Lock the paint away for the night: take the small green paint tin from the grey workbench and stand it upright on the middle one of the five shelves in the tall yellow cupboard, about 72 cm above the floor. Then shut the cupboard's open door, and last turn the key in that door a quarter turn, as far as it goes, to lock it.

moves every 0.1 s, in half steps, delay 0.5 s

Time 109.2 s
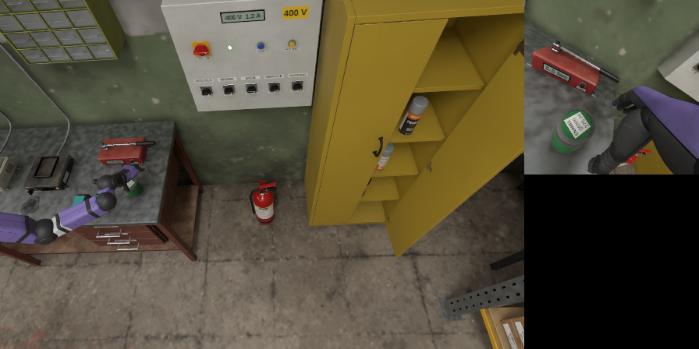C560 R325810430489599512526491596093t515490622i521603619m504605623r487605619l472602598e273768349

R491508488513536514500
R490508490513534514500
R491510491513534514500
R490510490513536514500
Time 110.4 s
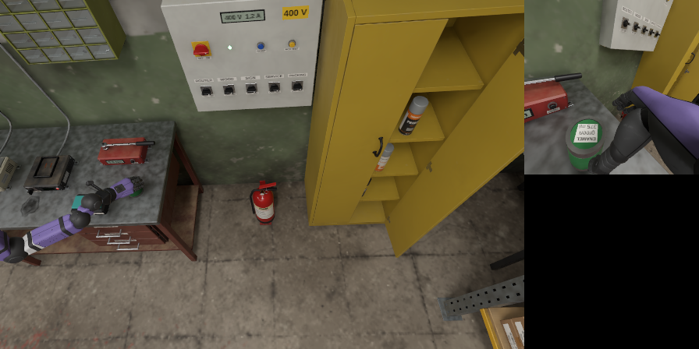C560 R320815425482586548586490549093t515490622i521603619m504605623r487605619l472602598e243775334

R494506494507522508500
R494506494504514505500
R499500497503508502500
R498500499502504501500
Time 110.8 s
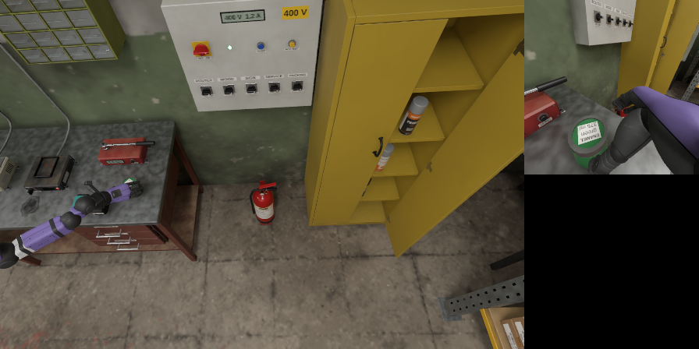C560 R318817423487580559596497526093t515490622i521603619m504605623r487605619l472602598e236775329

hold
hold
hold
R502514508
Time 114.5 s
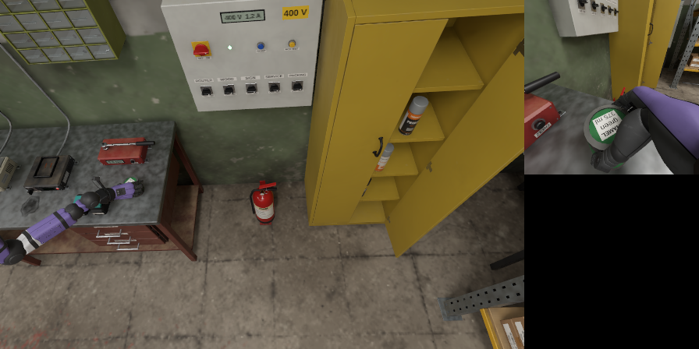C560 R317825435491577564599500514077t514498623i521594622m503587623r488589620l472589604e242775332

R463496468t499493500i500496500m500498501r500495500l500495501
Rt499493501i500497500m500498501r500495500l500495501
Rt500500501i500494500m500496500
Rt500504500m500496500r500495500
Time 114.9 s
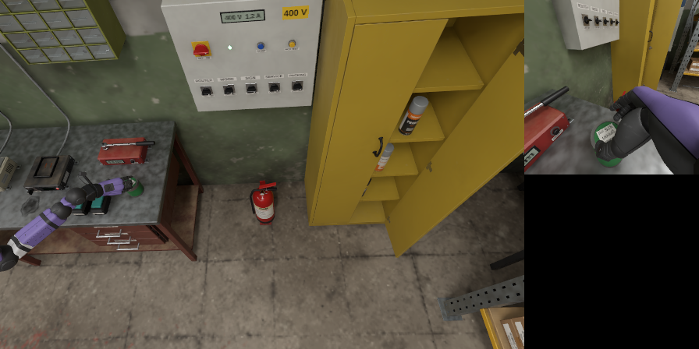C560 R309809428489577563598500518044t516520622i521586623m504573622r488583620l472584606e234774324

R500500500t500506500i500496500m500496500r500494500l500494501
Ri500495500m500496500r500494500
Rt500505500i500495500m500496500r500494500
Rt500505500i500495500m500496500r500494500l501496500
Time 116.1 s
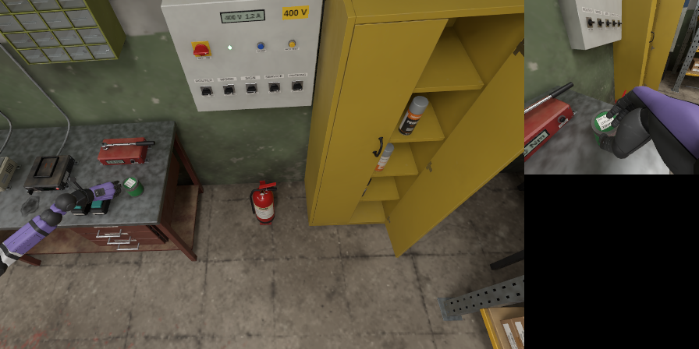C560 R304809424487577563598500520022t515527622i521568623m504559623r488563620l473569608e231773319

Rt500505500i500498500m500497500l500494500
Rt500505500l500494499
Rt500505500i500499500l500494499
Rt500502500m500501500r500501500l500497500
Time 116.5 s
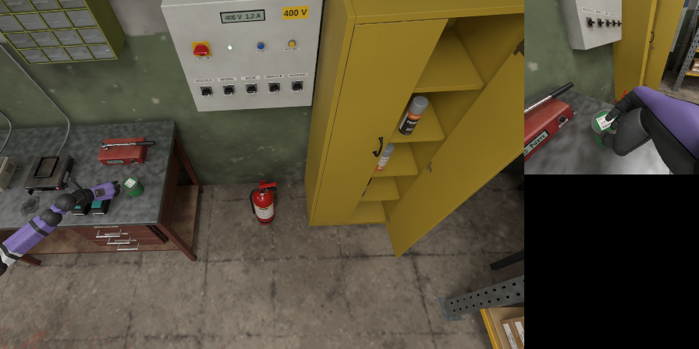C560 R304809424487577563598500520011t515532622i521562622m504555623r488555620l473564608e231773319

R503502499t500490500i500507501m500512500r500514500l500510501
R508504498t499481500i500516501m500524501r500520500l499520501
R511506497500502500500t500474500i500522501m500524501r500528500l499526499
R513506498t500473500i500526499m500524500r500529499l500527495
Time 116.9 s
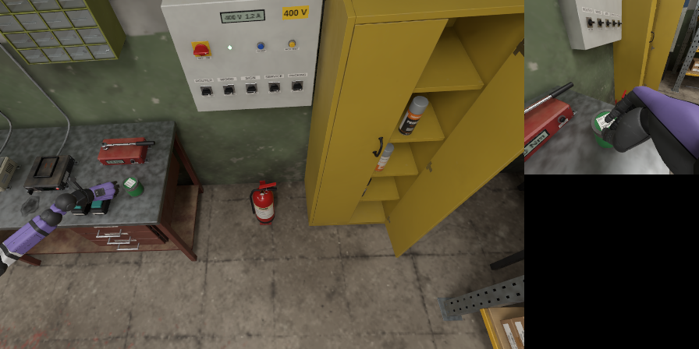C560 R304809424487577563598500520002t515539622i521559622m504552623r488552620l472555607e231773319

R511506497t500472500i500526497m500524500r500529499l498525493
R513506498500502500500t500477499i500522495m500527499r500521500l501517494
R511508497t500485499
R513508498l501506497
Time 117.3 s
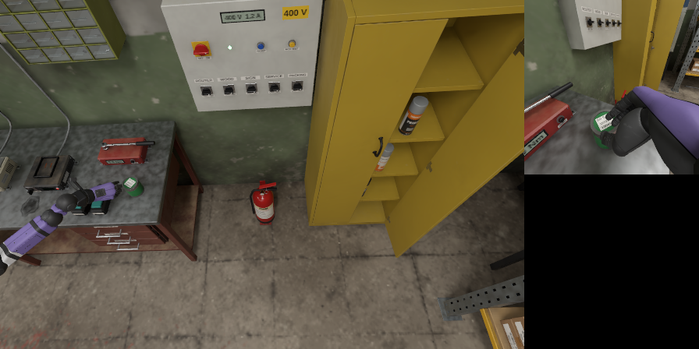C560 R306809423488577563598500519036t515522622i521574624m504572624r488572620l471573608e231773320

R514506496r500504499
R513506498500502500500
R513506498
R513506498500502500500
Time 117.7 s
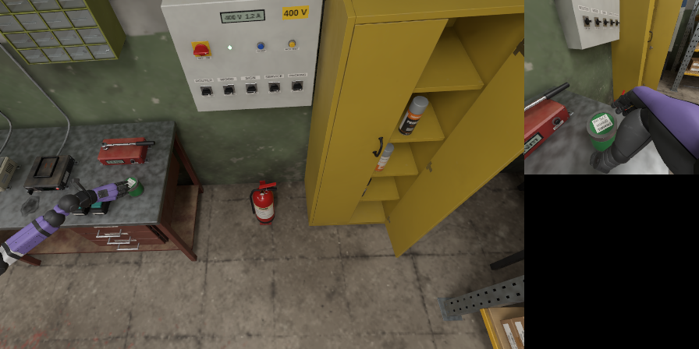C560 R308811423488577563598500518093t515492622i521602620m504602623r488602620l472598601e231773321

R513506498
R511506497
R511506497500502500500
R512508495
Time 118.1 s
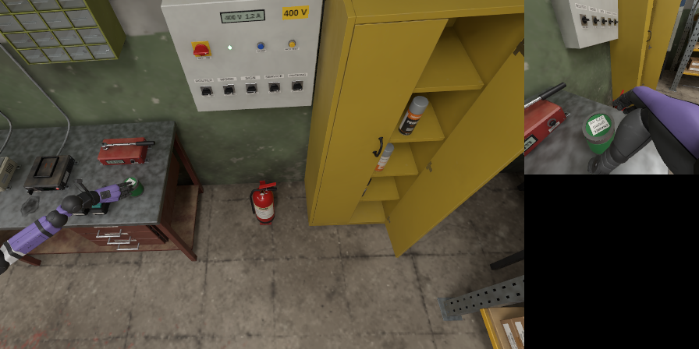C560 R310812422489577563599500517093t515490622i521603619m504605623r488605619l471601598e232774323

R513508498500502500500
R514508496
R513506498
R513506498500502500500
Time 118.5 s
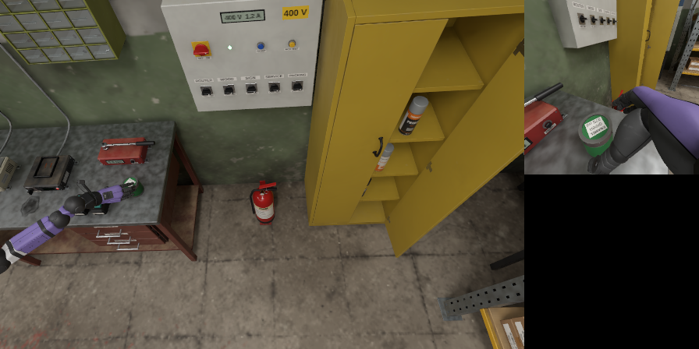C560 R313813422490577564599500516093t515490622i521604619m504605623r488606619l471601598e232774324

R513506498
R511506497
R508504498
hold
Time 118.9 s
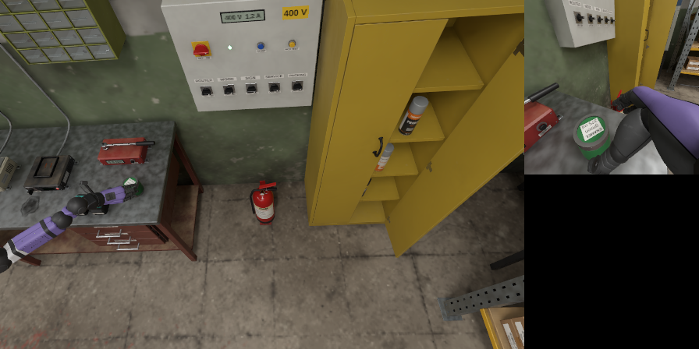C560 R316815421490577564599500515093t515490622i521604619m504605623r488606619l471601598e233774325

hold
hold
R497514510
R496528523t500501500m500499500r500499500
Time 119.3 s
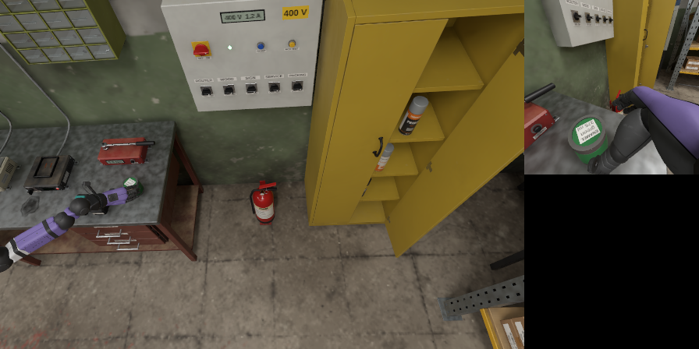C560 R318816421491576564599500514093t515490622i521604619m504605623r488606619l471601598e234774326

R496544537500502500500
R496550544i500499500
R494554544
R494548540t500505500i500497501m500496500r500495500l500497502
R494536531t500506500i500497501m500495500r500494500
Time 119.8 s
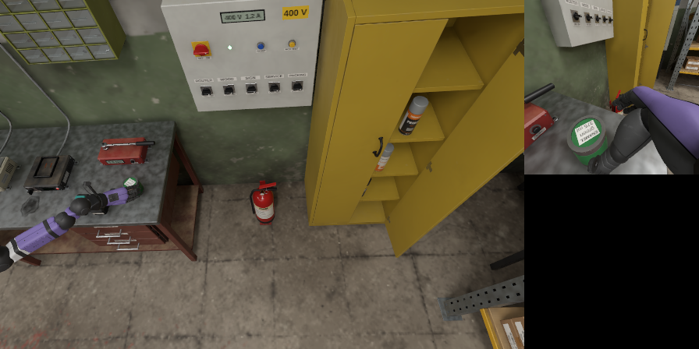C560 R317819423490577564599500515093t515490622i521604619m504605623r488605619l471601598e235774327

R496522520t500506500i500497501m500495500l500497502
R500512509t500506500m500495500r500495500l501497502
Rt500505500m500495500r500495500l501496502
Rt499500500m500495500r500495500
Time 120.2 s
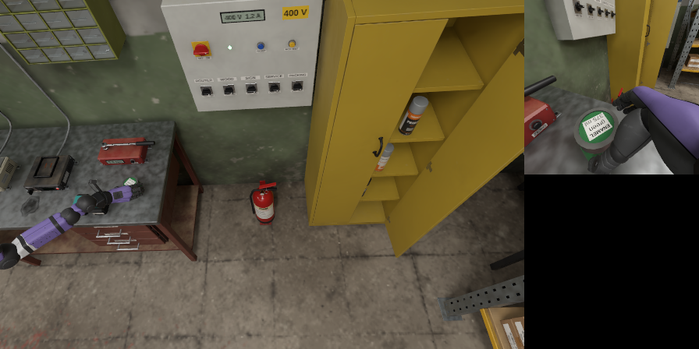C560 R317828430491577564599500514093t515491622i521602619m504604623r488604619l471601598e240775331

Ri500504499m500495500r500495500l500496502
Rm500495500r500495500l500496502
Rm500495500r500495500l500496502
Rm500495500r500495500l500496502
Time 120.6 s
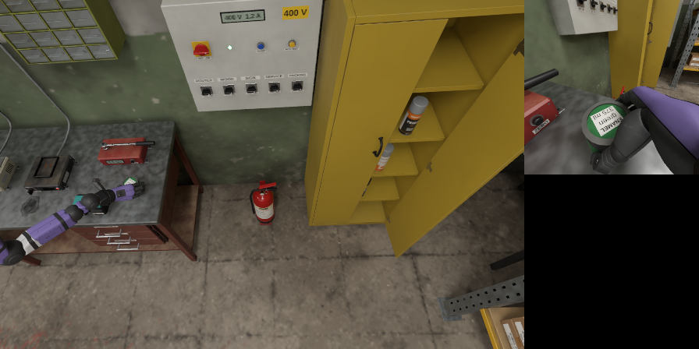C560 R316832434491577564599500514085t516498622i521599620m504598623r488597619l472597601e242775333

Rm500495500r500495500l500496501
Rt500501500m499500500r500503500l500502499
Rt501519501i500491503m500495500
Rt502538497i500482504m500490499
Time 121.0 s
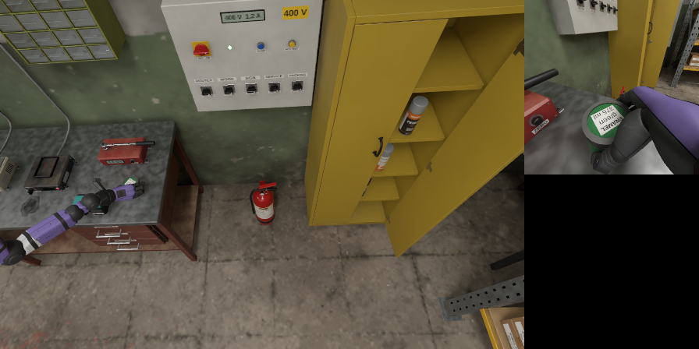C560 R316832434491577564599500514084t515498622i521603619m504592623r488591619l472592603e242775333

Rt503549491i499476504m500485498r500502500
Rm500483498
Rt502548488i500481502m501480497r500498500l500498501
Rt502549488
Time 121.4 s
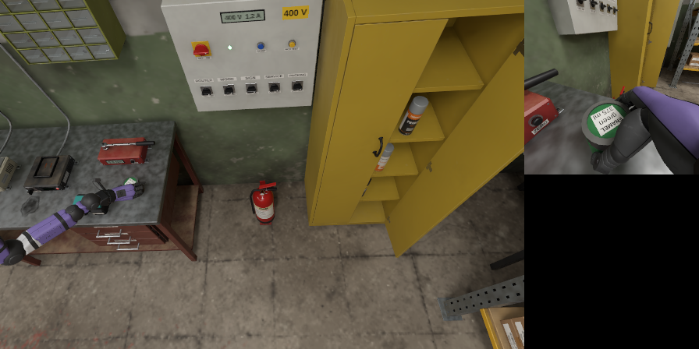C560 R316832434491577564599500514083t515498622i521603619m504589623r488588619l472590604e242775333

hold
hold
R501480503
R501458503500500496500
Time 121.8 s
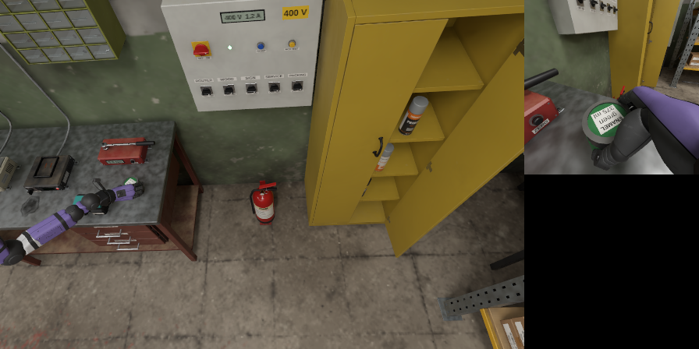C560 R316832434491577564599501514074t516502623i520595621m504589623r488592619l472592603e242775333

R501426503i500486502
R497406498
R485400485500498500500
R468410471500496500500
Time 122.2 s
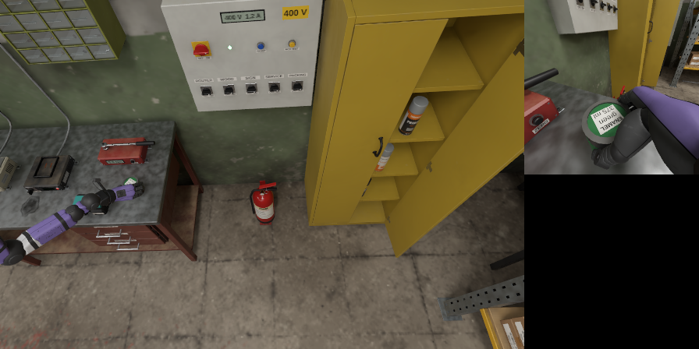C560 R316832434490577564599501514073t516503623i521593622m504589623r488589619l472590604e242775333

R447438452500492500500t507548488i499482502
R432466442500490500500
R423488432500490500500
R425492433502492501500
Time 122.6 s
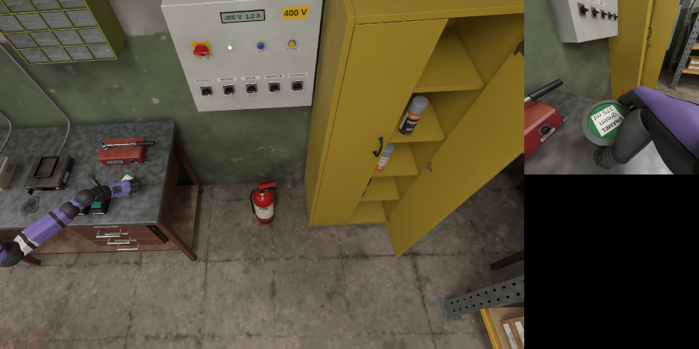C560 R316817434492577564599499514075t512503623i521596621m504590623r488589619l472590604e239775330

R435494441502492501500
R445496451500492500500t507549487i499486501m500479497
R461496467500494500500
R473498478
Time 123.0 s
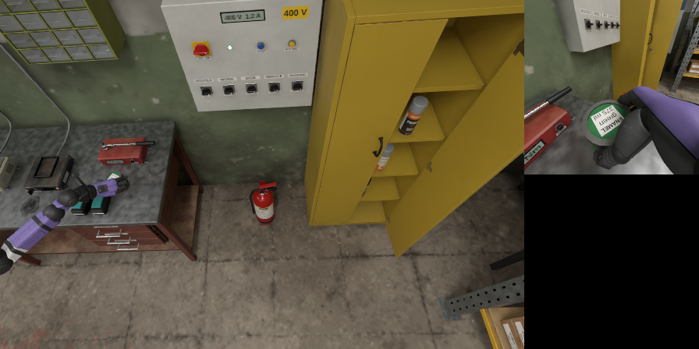C560 R302806422488577563598499520073t513503623i521593622m504590623r488589619l472590604e229773317

R489496491
R497498496500498500500
R500498500t503547488i500485502
hold
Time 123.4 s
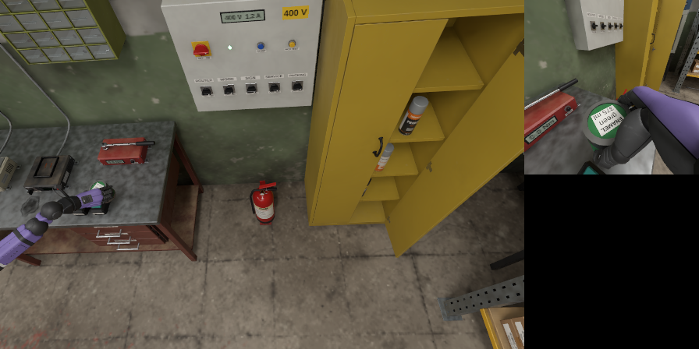C560 R291806412485577562597499524073t515503623i520593622m504590623r488589619l472590604e219768306

hold
B500499500
B500495500
B500488500
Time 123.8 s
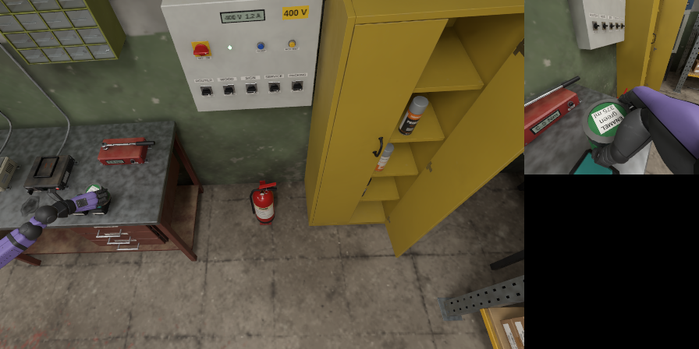C560 R289806410485577562597499525073t516504623i520594621m504590623r488589619l472590604e217767305

B499481500
B499474499
Rt502547488i501484502 B499468499
B499462499
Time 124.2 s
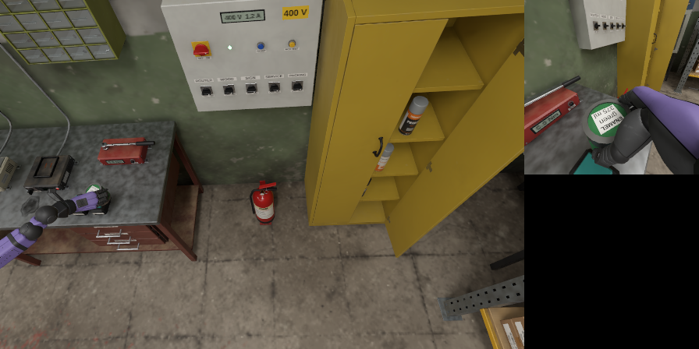C560 R289806410484577562597499525073t516504623i520594621m504590623r488589619l472590604e218767305

B499457500
B499452499
B498447499
B498441499
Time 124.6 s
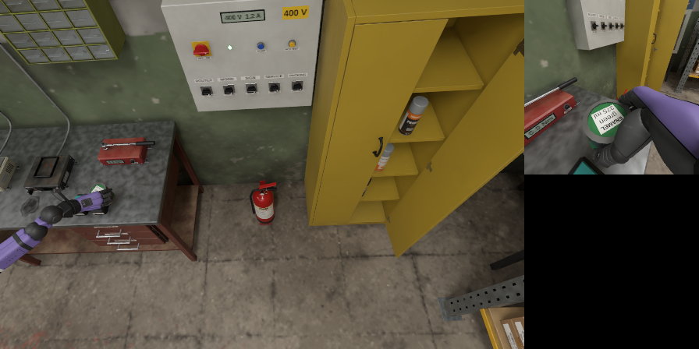C560 R297806410484577562597499525073t516504623i520594621m504590623r488589619l472590604e228767305

B498437499
B498433499
B498430499
B499427499
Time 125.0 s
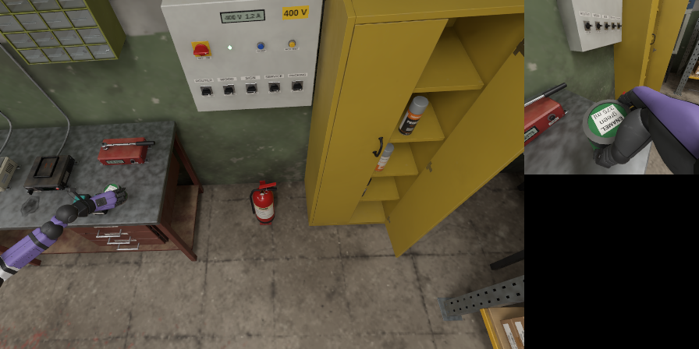C560 R315806410485577562597499525073t514504623i521594622m504591623r488589619l472590604e247767305

B499425498
B498423498
Rt506547488 B498422498
B498421499
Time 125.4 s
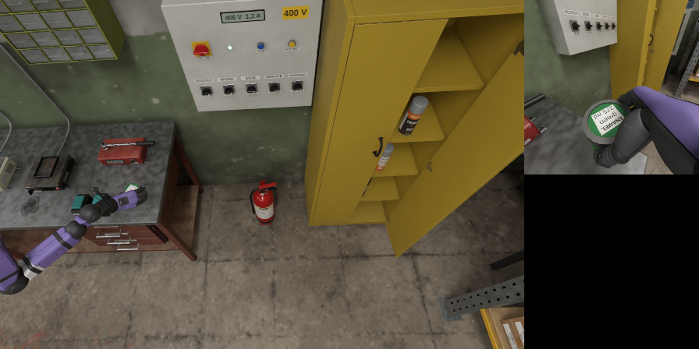C560 R345806410485577562597499525073t513504623i521594622m504591623r488589619l472590604e273767305

B498421499
B499422499
B499423498
B498424498
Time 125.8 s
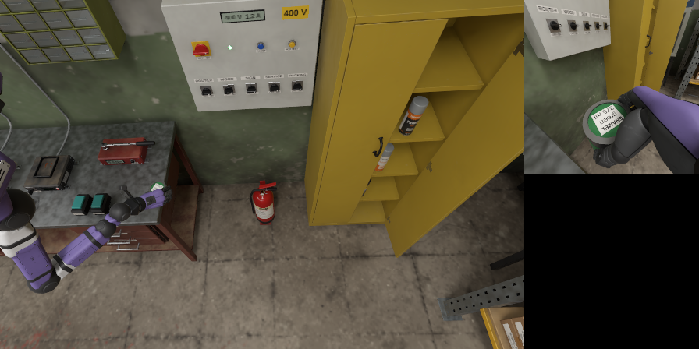C560 R373806410485577562597499524073t513504623i521594622m504591623r488589619l472590604e304767306

R501498498 B499426499
B500428499
B499432499
B498435499
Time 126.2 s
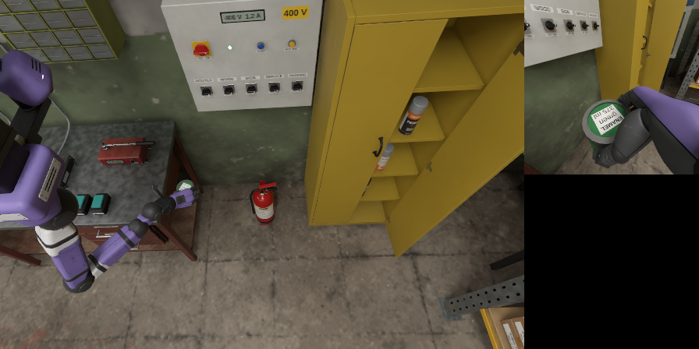C560 R409806411485577563597499524073t515504623i521594622m504591623r488589619l472590604e336767306

B499440499
B500444499
B500449499
B499454499
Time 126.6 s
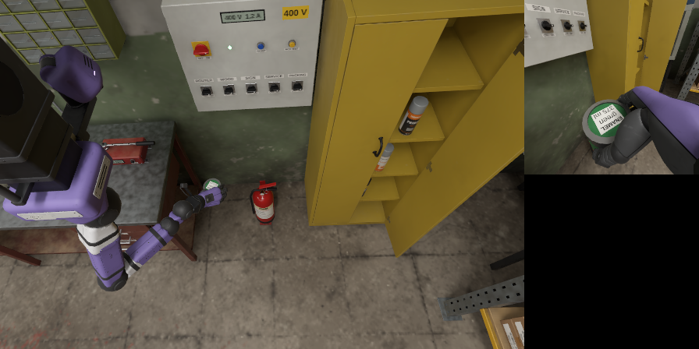C560 R435806411486577563597499524074t515504623i521595621m504591623r488589619l472590604e365767307

B499460499
B500466499
Ri499485502m500478498 B500472499
B500478500
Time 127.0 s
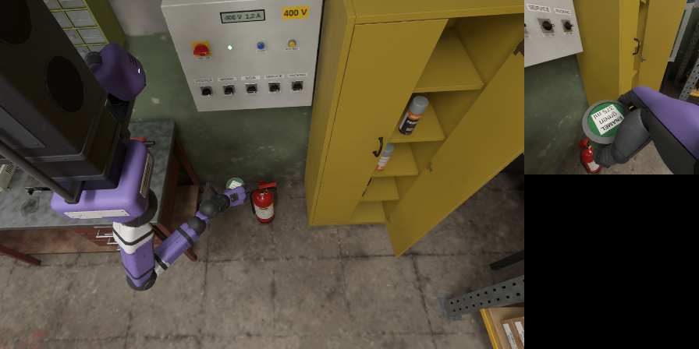C560 R459806411486577563597499523074t515504623i521595621m504591623r488589619l472590604e388767307

B500485500
B500492500
B500496500
B500495500
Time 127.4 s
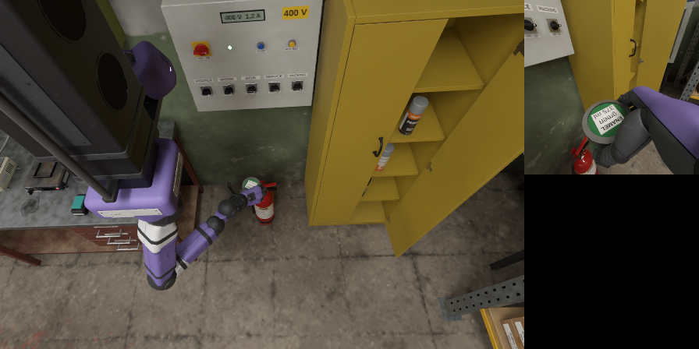C560 R475806411486577563597499523074t515504623i521595621m504591623r488589619l472590604e403767307

B500489500
B500482500
B500475500
B499469500
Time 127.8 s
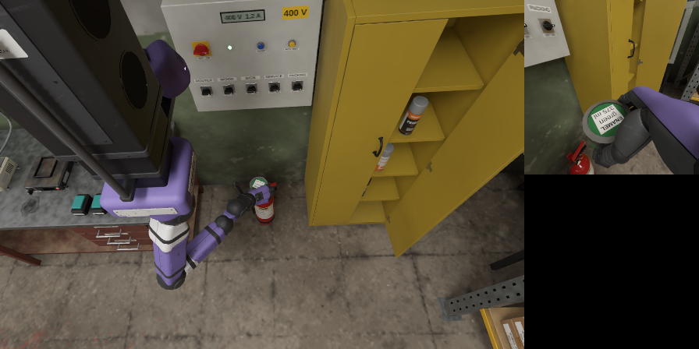C560 R481806411486577562597499523074t515504623i520595621m503591623r488589619l472590604e407767308

B499463500
Rt504546488m501478497 B500457500
B500451500
B500446500
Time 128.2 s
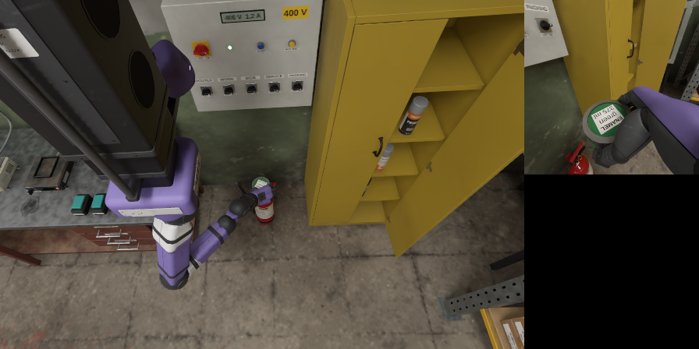C560 R486806411486577563597499523074t515504623i520595621m503591623r488589619l472590604e413767307

B500442500
B500438499
B499434499
B499431500
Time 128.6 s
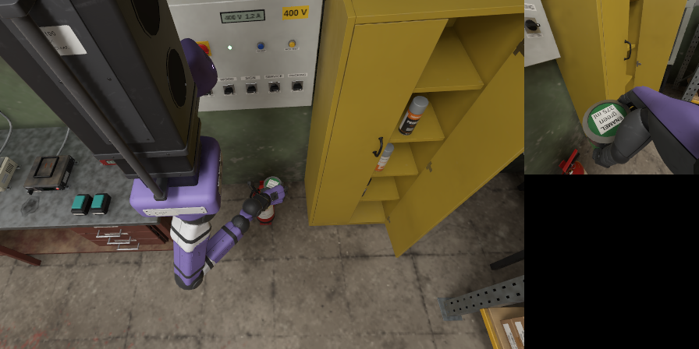C560 R501806411486577563597499523074t515504623i520595621m503591623r488589619l472590604e430767308

B500428500
B500425500
B499423500
Rt503546488 B499422500
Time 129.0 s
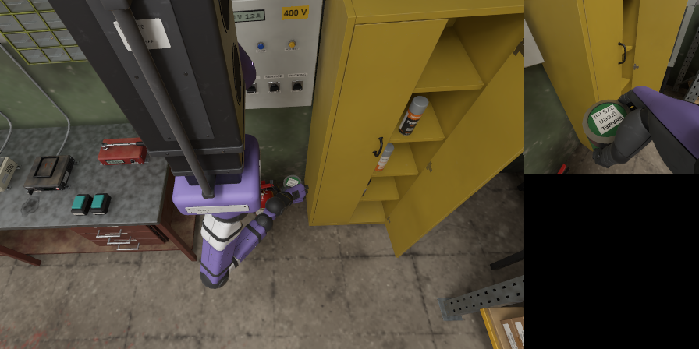C560 R529806411486577563597499523074t515504623i520595621m504591623r488589619l472590604e455767308

B500421500
B500421500
B500421500
B499422499
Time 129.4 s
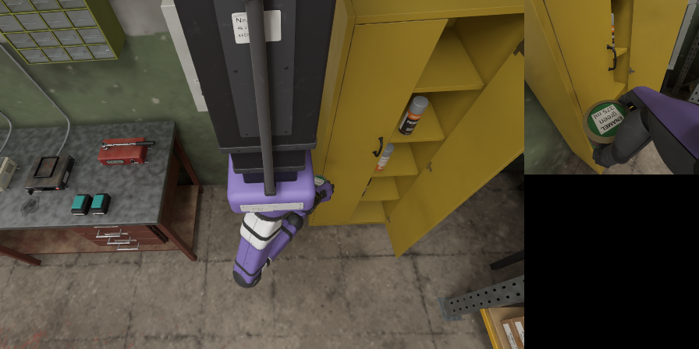C560 R559806412486577563597499523074t515504623i520595621m504591623r488589619l472590604e485767308

B499424499
B500426500
B500428500
B500431500
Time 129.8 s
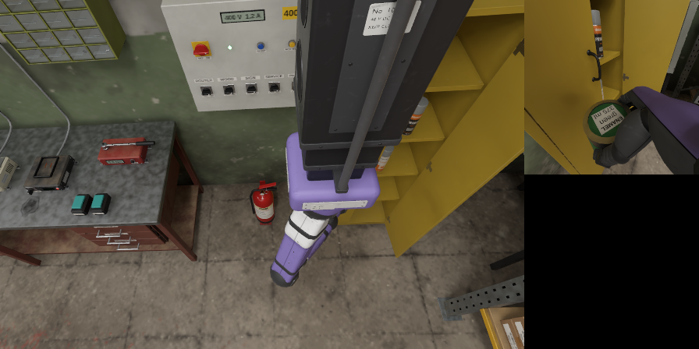C560 R587806412486577563597499523074t514504623i520595621m504591623r488589619l472590604e517767309

B500435500
B500439500
B499443500
B500448500
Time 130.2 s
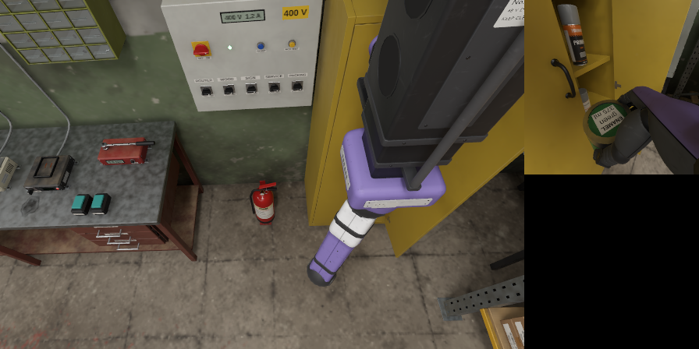C560 R618806412486577563597499523074t514504623i520595621m504591623r488589619l472590604e547767309

B500454500
B500459500
B499465500
B500470500
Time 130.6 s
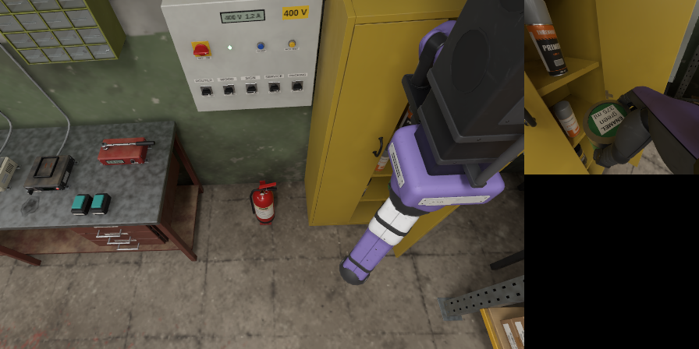C560 R644806412486577563597499523074t514504623i520595621m504591623r488589619l472590604e573767309

B500477500
B500483500
B500490500
hold
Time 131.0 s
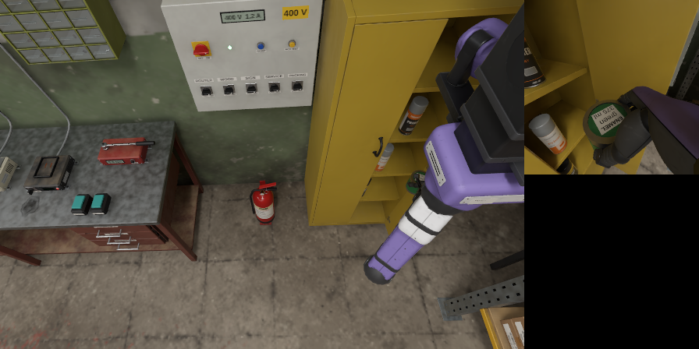C560 R664806413486577563597499523074t514504623i520595621m504591623r488589619l472590604e590767309

hold
hold
hold
hold
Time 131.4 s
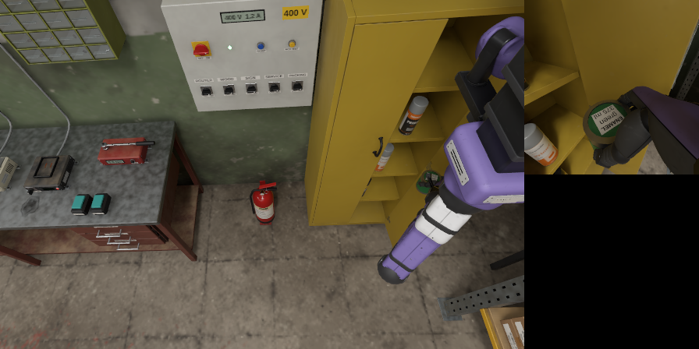C560 R671806413486577562597499523074t514504623i520595621m504591623r488589619l472590604e597767310

R500504500e500506500
R500518500e500520500
R500536500e499536502
R500548500e499544502
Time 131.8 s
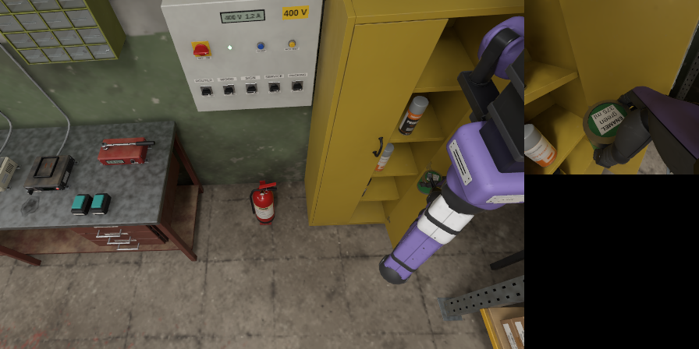C560 R671806413486577563597499523074t514504623i520595621m504591623r488589619l472590604e597767309

R500552500e500546500
R500548500e500546500
R501544498e499546502
R501534498e497546501
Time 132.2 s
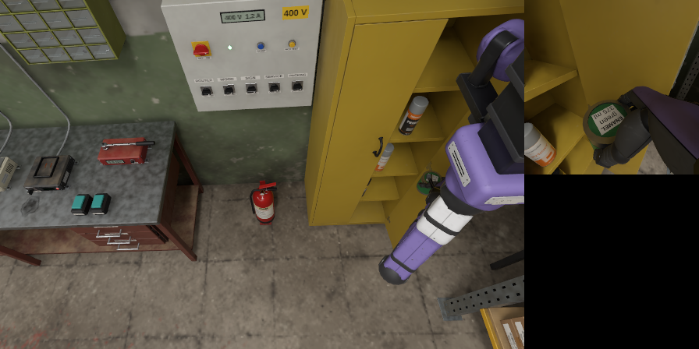C560 R671810413486577562597499523074t514504623i520595621m504591623r488589619l472590604e597771309

R500516500e500532500
hold
R502496501
Rt505546488i500486502m501477498
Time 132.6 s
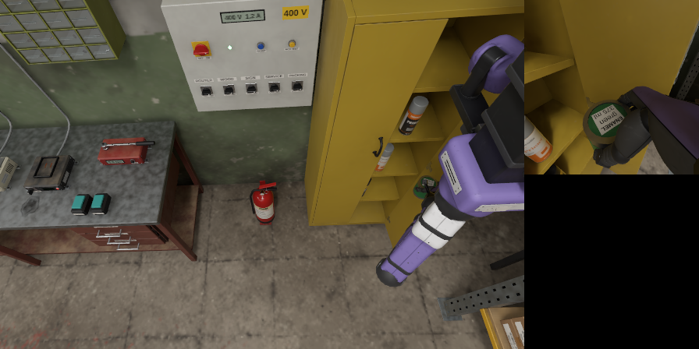C560 R671820413486577563597499523074t514504623i520595621m504591623r488589619l472590604e597780309

hold
hold
R499512513500498500500
R499528527
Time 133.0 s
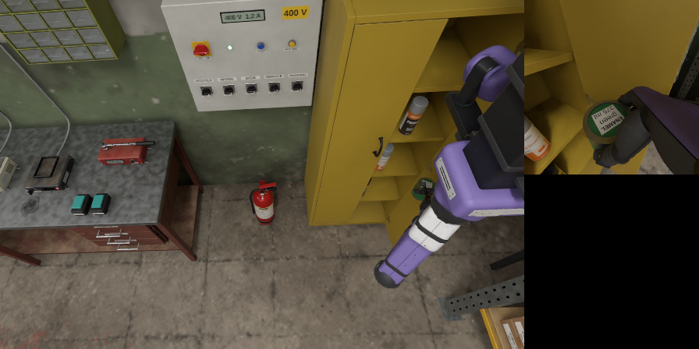C560 R671823413486577563597499523074t514504623i520595621m504591623r488589619l472590604e597784309

R501550548500496500500
R500566562500494500500
R499576572500492500500
R499578572500492500500
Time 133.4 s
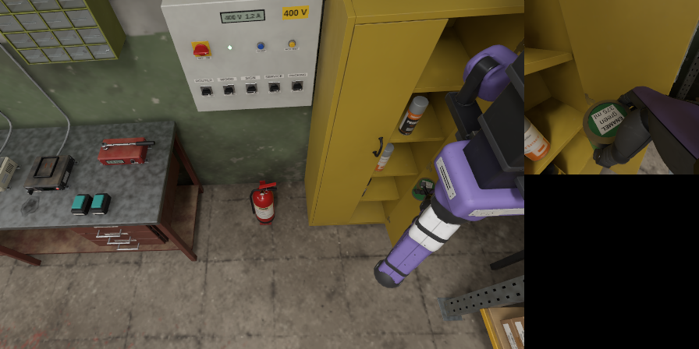C560 R671824413486577562597499523074t514504623i520595621m504591624r488589619l472590604e598784310

R499578572500492500500
R501574576500492500500
R500566578499494502500
R501560581499494502500
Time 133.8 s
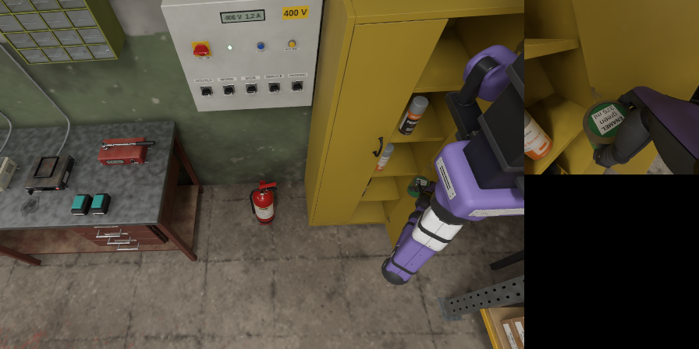C560 R671836425483577562596499527074t514504623i520595621m504591624r488589619l472590604e608788315

R502550583
R504542584500496500500
R503528586
R504520584
